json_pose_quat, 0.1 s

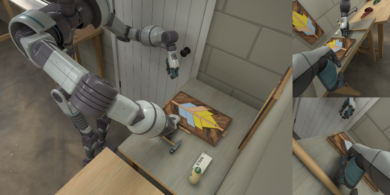R 651 -26 863, 18 10 -98, 3 99 10, 2, tips 24 42 133, 27 74 135, 9 54 93. L 488 330 948, 0 0 -100, -72 70 0, 8, tips 24 -38 133, 26 -78 135, 9 -55 93. Base. Camera 787 -750 1897, -27 63 -73, 90 43 3
{"right": {"position": [0.651, -0.026, 0.863], "rotation": [0.090, 0.020, 0.994, 0.050], "gripper": 0.002, "thumb": [0.024, 0.042, 0.133], "index": [0.027, 0.074, 0.135], "middle": [0.009, 0.054, 0.093]}, "left": {"position": [0.488, 0.330, 0.948], "rotation": [0.000, 0.389, -0.921, 0.000], "gripper": 0.008, "thumb": [0.024, -0.038, 0.133], "index": [0.026, -0.078, 0.135], "middle": [0.009, -0.055, 0.093]}, "base": [0.000, 0.000, 0.000]}

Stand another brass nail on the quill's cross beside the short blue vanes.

{"right": {"position": [0.650, -0.026, 0.859], "index": [0.027, 0.074, 0.136], "middle": [0.008, 0.054, 0.093]}, "left": {"position": [0.488, 0.329, 0.948]}}
